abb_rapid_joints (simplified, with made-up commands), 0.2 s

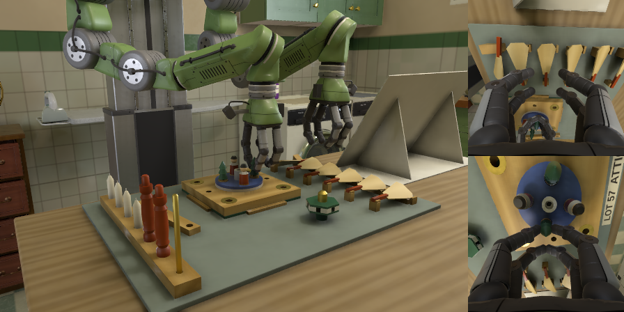R joints -34 -6 66 46 131 133 -7, 456 53 75, 0 0 -100, -99 14 0, 12, tips 18 -14 146, 18 15 146, -18 5 142, -18 -5 142. L joints 7 -18 71 61 68 -153 -121, 478 227 111, 0 -7 -100, 100 0 0, 38, tips 18 27 147, 18 -27 147, -18 -27 147, -18 27 147. Torso joints 767. Base. Camera 1112 -437 309, -82 52 -25, 54 84 -1
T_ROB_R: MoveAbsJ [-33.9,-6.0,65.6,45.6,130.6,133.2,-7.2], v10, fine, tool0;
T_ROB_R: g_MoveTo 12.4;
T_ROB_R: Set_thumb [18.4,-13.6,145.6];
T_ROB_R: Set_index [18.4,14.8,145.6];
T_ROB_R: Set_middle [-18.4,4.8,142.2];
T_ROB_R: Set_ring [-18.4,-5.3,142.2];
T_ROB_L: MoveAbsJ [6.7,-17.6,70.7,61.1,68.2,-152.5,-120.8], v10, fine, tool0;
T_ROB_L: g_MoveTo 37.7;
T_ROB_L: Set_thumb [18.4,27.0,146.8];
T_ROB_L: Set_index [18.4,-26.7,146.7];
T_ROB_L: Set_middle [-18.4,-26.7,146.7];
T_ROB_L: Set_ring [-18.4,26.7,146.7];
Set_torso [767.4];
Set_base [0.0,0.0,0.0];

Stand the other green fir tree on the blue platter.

T_ROB_R: MoveAbsJ [-34.0,-6.1,65.5,45.8,130.7,133.0,-7.0], v10, fine, tool0;
T_ROB_R: g_MoveTo 0.0;
T_ROB_R: Set_thumb [18.4,8.4,134.6];
T_ROB_R: Set_index [18.4,-17.3,128.5];
T_ROB_R: Set_middle [-18.4,-16.3,130.1];
T_ROB_R: Set_ring [-18.4,15.7,130.2];
T_ROB_L: g_MoveTo 38.0;
T_ROB_L: Set_thumb [18.4,27.2,147.1];
T_ROB_L: Set_index [18.4,-27.0,146.8];
T_ROB_L: Set_middle [-18.4,-27.0,146.8];
T_ROB_L: Set_ring [-18.4,27.0,146.8];
